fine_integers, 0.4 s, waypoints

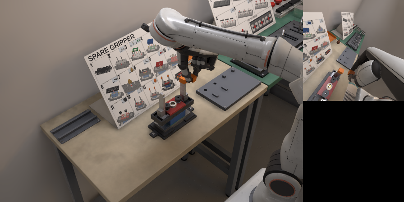R 465 5 222, 2 -2 -100, 5 -100 2, 3, tips 21 49 176, 23 83 178, 9 64 89, -15 61 80, -31 60 72. Base. Camera -169 690 942, 58 -46 -67, -65 -76 -4
46497,540,22211,31179,719,231,288,2102,4941,17631,2276,8312,17831,906,6407,8886,-1456,6071,7954,-3143,5958,7216,0,0,0

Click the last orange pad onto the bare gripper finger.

49962,10103,24451,31275,488,163,25,2226,6273,17212,2472,6963,17405,898,6404,8867,-1485,6112,7917,-3086,5956,7228,-5,-5,-1
